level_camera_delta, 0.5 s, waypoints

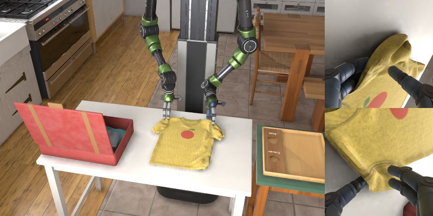R 10 1196 1671, -10 76 -64, -15 -64 -75, 28, tips 0 -23 145, 12 22 147, -12 22 146. L 268 1196 1610, -1 76 -65, 12 -64 -76, 28, tips 0 23 145, 12 -22 147, -12 -22 147. Base. Camera 1232, -1 56 83, 100 1 0

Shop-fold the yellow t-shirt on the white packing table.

R507484530500501499510t500495500i500505500m500505500 L507484531501498501510t500505500i500495500m500495500 B500500500
